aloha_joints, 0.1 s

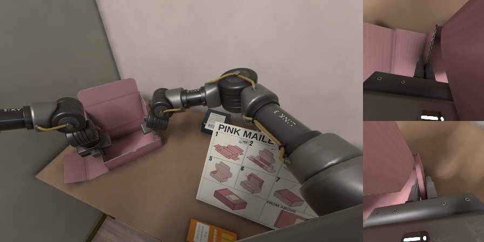R joints 86 3 -106 82 -54 -34 -36, 639 18 41, 58 16 -80, 31 -95 3, 15. L joints 94 30 -114 104 -67 -20 -2, 554 242 26, 29 8 -95, 26 -97 0, 2. Torso joints 697. Base. Camera 123 -17 594, 68 -15 -71, -22 -98 0
[1.634, 0.520, -1.997, 1.821, -1.167, -0.348, -0.033, 0.02, 1.497, 0.061, -1.848, 1.430, -0.951, -0.598, -0.625, 0.14, 0.697, 0.000, 0.000, 0.000]

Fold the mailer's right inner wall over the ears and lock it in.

[1.624, 0.511, -2.002, 1.803, -1.163, -0.348, -0.036, 0.00, 1.460, 0.067, -1.895, 1.442, -0.845, -0.695, -0.664, 0.14, 0.695, 0.000, 0.000, 0.000]
